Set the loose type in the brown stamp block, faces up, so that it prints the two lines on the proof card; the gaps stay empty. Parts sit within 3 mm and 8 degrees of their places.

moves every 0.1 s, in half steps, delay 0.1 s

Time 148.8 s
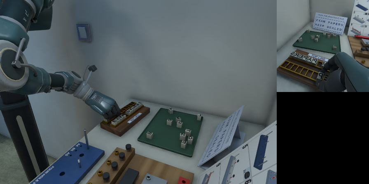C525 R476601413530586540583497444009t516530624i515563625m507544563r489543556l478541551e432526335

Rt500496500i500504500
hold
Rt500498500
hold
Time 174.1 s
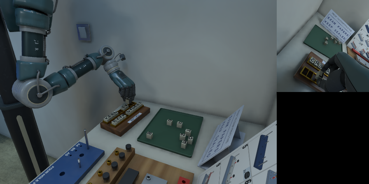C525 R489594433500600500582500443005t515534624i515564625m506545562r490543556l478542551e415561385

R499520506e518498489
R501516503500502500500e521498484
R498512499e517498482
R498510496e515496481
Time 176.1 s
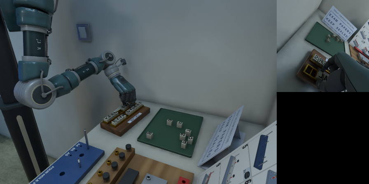C525 R489600433500600500582500442014t515527624i515568625m506544565r490542558l478541552e420560381

R497496501m500499507r500499506l501498505
R498478499m500499504l500500503
R505458491m500499503r500500504l500500503
R529450466m500500502
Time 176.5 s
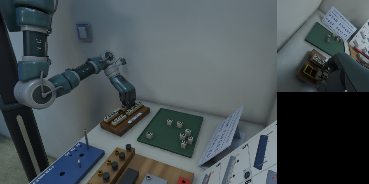C525 R489598433500600500582500442014t515526624i515568625m506543571r490541563l478539557e420560381

R555454435r500500502l501500502e534488460
R576468410m500501502r500500502e540480442
R585480399500504500500e540478442
R587492395500526500500l500500501e538490473
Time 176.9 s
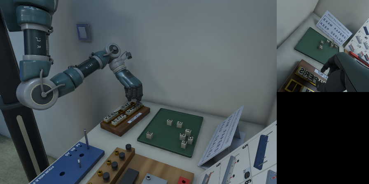C525 R503590416500600500581500442014t515526624i515568625m507543573r490540566l479539559e427557372

R587496395500552500500m500501501e544504511
R587500400498578499500e558516547
R585504403498594499500e577518567
R579508409498602499500e594512578
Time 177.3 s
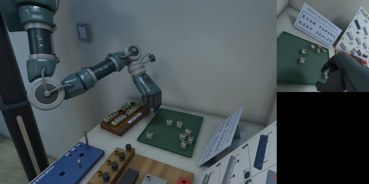C525 R519589398500600500553500415014t515526624i515568625m507543574r490540566l479539560e439559378

R571512416499606502500e603500577
R563516425499606502500e611486572
R557520431497602501500e612474566
R547528446497582501500
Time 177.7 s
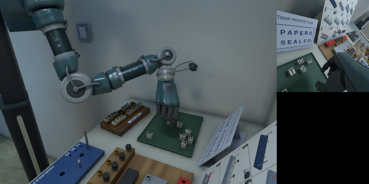C525 R533593381500600501484501401014t515526624i515568625m507544574r490540566l479539560e460557393

R533534461497558501500
R515532478498530499500
R502526492
R496516500
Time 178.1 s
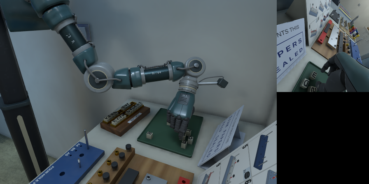C525 R540599373500600500450500413014t515526624i515568625m507544574r490540566l479539560e469553397

hold
hold
hold
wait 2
R498496499
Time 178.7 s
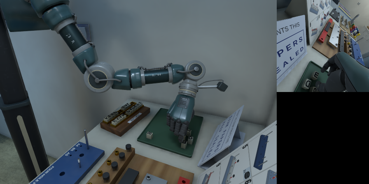C525 R540601373500600500451500413014t515526624i515568625m507544574r490540566l479539560e469553397

hold
hold
hold
R496508495500502500500
R495518493
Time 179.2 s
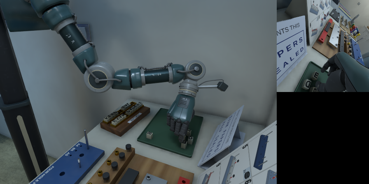C525 R540601373500600500451500413014t515526624i515568625m507544574r490540566l479539560e469553397

R497524494500502500500
R497522498
R497516501
R497510501t501503500i500498500
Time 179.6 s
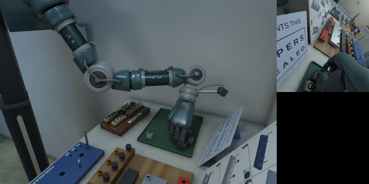C525 R539606372500600500450500414014t515526624i515568625m507544574r490540566l479539560e469553398

Rt500505500i500496500
R497500501i500496500
Rt500504500i500495500
Rt500504500i500495500
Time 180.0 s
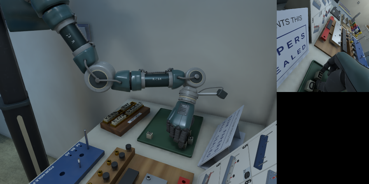C525 R539607372500600500450500414008t515531624i515564626m507544574r490540566l479539560e469553398

Rt500501500i500499500
Rt501505498i501495498m500500499r500500499l500500499
Rt501510497i502490497m500500497r500500497l500500497
R497496501t501513496i502488496l501500497
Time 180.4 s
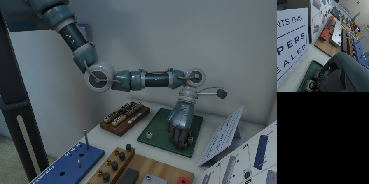C525 R539607372500600500450500414007t515532624i516563625m507544573r490540565l478539559e469553398

R497476501m500500497r500500497
R498454499500496500500i501488496m500500497r500500497l501501498
R501438494500474500500m500500497l501500498
R503438490500448500500m500500497r500500497l500500498
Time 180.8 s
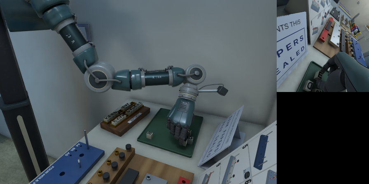C525 R540601372500600500452500412006t515532624i515562625m507544570r490540562l479540556e468553396

R502450492499422497500m500500497r500500497l500500498
R499464497499406497500e433510420
R493476505501398498500m500500497r499501497l500501498e425504409
R490480510501396498500e424494406
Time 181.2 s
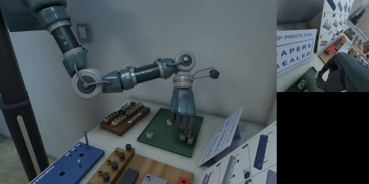C525 R541592371500600500505499400006t515532624i515562625m507544567r491540559l479540554e456555381

R486484517501394498500m500500497l500501498e424486406
R483486522501394498500e428472404
R480488528501396498500m500501498r500501499l500501499e433460402
R477490533501396498500e442446403
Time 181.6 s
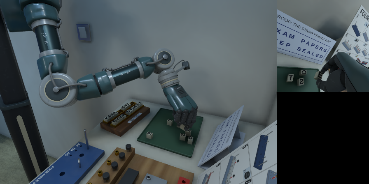C525 R538589375500600500571500430006t515532624i515562625m507544564r490541557l478541552e441551362

R472492537501396498500e453436404
R470492541501394498500r500501499e469422404
R467494546503394499500e491410407
R464494551503396499500e513394413
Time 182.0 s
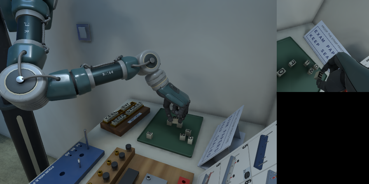C525 R532587383500600499600500495006t515532624i515562625m507545563r490542556l478542551e435536343

R462494554503396499500
R460496558503396499500
R458498561503398499500
R458498566503400499500
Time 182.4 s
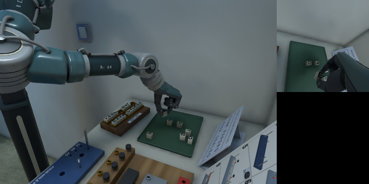C525 R524587394500600499577501563006t515532624i515562625m507545563r490542556l478542551e446513331

R454498573503398499500e589438502
R450498575502396501500e579476519
R449498577502400501500
R450498575503404499500e548546541
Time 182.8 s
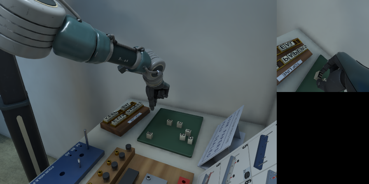C525 R514587409500600499518501598006t515532624i515562625m507545563r490542556l478542551e463505333

R447502578503404499500e530590556
R442504587502400501500e535604573
R441508588500398500500e547592587
R443512585500402500500
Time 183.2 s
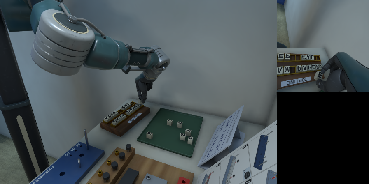C525 R503588425500600500452500588006t515532624i515562625m507545563r490542556l478542551e470522347

R450518573500424500500
R460522553500456500500
R475524532500482500500
R487522511
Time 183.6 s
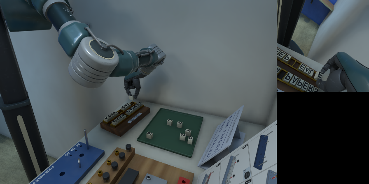C525 R494593438500600500418500558006t515532624i515562625m507545563r490542556l478542551e475532360

R496516502
hold
hold
hold
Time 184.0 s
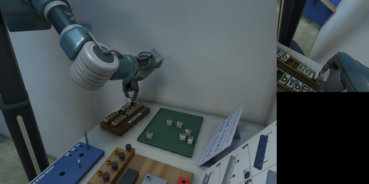C525 R493595439500600500418500557006t515532624i515562625m507545563r490542556l478542551e475533361

R498506499500504500500
R499516497500508500500
R498518499
R499514502
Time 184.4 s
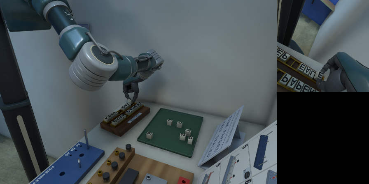C525 R493598438500600500420500560006t515532624i515562625m507545563r490542556l478542551e474534360

R498510503
R497510505
R496508502
R497506501
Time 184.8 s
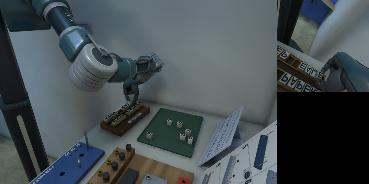C525 R493600439500600500420500560006t515532624i515562625m507545563r490542556l478542551e473535361

R498504499
hold
hold
hold
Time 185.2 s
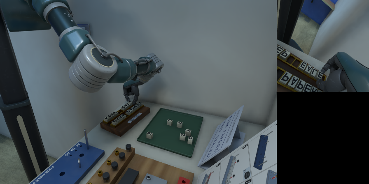C525 R493601439500600500420500560006t515532624i515562625m507545563r490542556l478542551e473535362

R497500501
R497502501t501510498i502491498
Rt500503499i500497499
Rt500499500i500501500
Rt500498500
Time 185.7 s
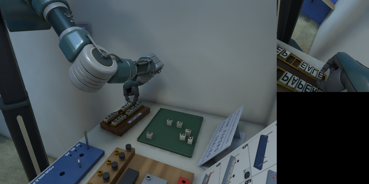C525 R493601439500600500420500560008t515531624i515563625m507545563r490542556l478542551e473535362

Rt500498500i500502500
Rt500498500i500502500
Rt500497500i500503500
Rt500497500m500499503r500499502l500499502
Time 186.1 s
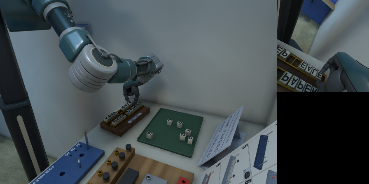C525 R493601439500600500420500560012t515528624i515565625m507545563r490542556l478542551e473535362

Rm500499506r500499504l501498503
Ri500501500r500497505l501498506
R498496499m499501505r500499506
R498480499m499501504l500500503
